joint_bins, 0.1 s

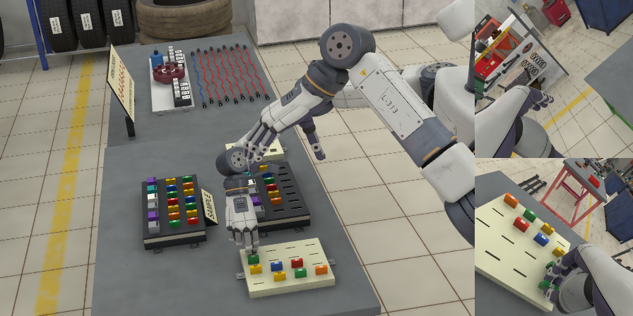R joints 79 30 -96 72 119 -57 -68, 580 -76 896, 0 0 -100, -11 99 0, 4, tips 15 37 124, 24 56 126, 6 57 125, -10 40 63, -21 39 56. L joints 129 57 -82 96 92 -100 39, 501 304 1366, 0 0 -100, -100 0 0, 96, tips 15 12 123, 21 -106 124, 4 -106 125, -13 -107 122, -28 -104 102. Torso joints 732. Base. Camera 563 1287 1922, 2 -87 -49, -100 2 -8

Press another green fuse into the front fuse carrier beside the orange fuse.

132 130 128 132 129 126 131 0 128 128 128 128 128 128 128 128 128 128 128 127 128 128 128 128 128 128 128 128 128 128 255 128 128 128 128 128 128 128 128 128 128 128 128 128 128 128 128 128 128 128
